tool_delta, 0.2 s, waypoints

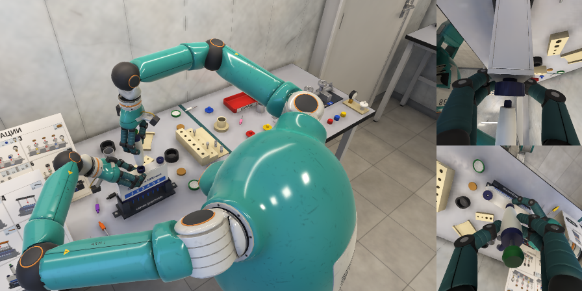R -215 662 715, -1 100 0, -32 0 -95, 22, tips 0 -19 145, 12 20 147, -12 20 146. L -229 781 705, 61 64 46, -60 0 80, 25, tips 0 21 145, 12 -22 146, -12 -22 146. Base. Camera 924, 3 67 74, 100 -4 0

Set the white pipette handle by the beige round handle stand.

R500500491500500500486t500534481i500471487m500472488 L504500503500501500485t500465481i500528489m500527489 B500500500
